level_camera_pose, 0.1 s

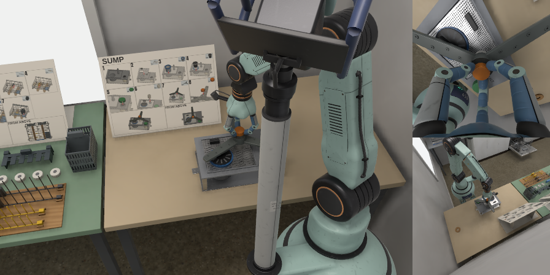R 88 907 862, 0 100 0, 83 1 56, 26, tips 0 -21 147, 20 7 147, -15 14 146. Base. Camera 1066, -2 74 68, 100 2 0
R522727466500600500583501556026t500500500i500500500m500500500 B500500500

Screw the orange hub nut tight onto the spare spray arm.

R522725466500600500583501556033t500496499i504503499m496502499
